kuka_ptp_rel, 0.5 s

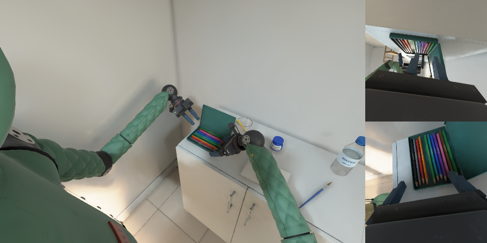R joints 34 21 -49 97 -110 68 -42, 725 106 30, 0 73 -68, 100 -1 0, 110. L joints 22 26 -4 91 80 -96 103, 783 296 65, 5 -79 -61, 99 -2 11, 34. Torso joints 745. Camera 154 -196 764, 55 51 -66, 64 -77 -6

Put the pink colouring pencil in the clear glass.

R: PTP_REL {A1 -0.34, A2 -0.15, A3 -0.13, A4 -0.82, A5 -0.01, A6 -0.50, A7 -0.87}
